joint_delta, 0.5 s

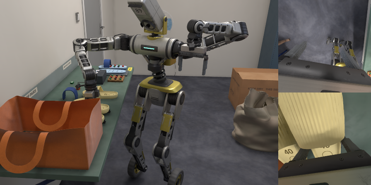R joints 91 43 -113 100 -92 66 -59, 436 -191 832, -1 4 -100, -90 -44 -1, 93. L joints 8 115 14 119 123 -96 33, 300 350 1123, 0 0 -100, 0 -100 0, 110. Torso joints 402. Base. Camera 1418 753 1486, -78 -49 -38, -53 85 0

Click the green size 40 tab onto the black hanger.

R489496497495487489504511 L500499499501499500500500 B500500500
